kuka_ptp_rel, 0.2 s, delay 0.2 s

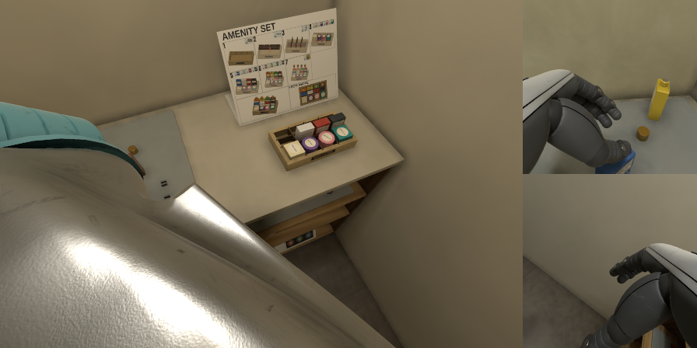R joints -44 -10 17 104 -3 -21 14, 138 -320 732, 0 0 -100, 88 -48 0, 96, tips 15 -12 123, 21 106 124, 4 106 125. L joints -48 7 53 124 -13 -86 144, -25 649 981, 20 66 -72, 96 -29 0, 28, tips 15 -25 125, 24 -69 126, 6 -69 126. Torso joints 427. Base. Head 40 58. Camera 86 44 1469, 40 34 -85, 65 -76 0

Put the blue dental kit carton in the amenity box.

L: PTP_REL {A1 1.76, A2 2.68, A3 3.44, A4 -1.39, A5 7.39, A6 -5.41, A7 -3.11}
L: GRIP(43.3)
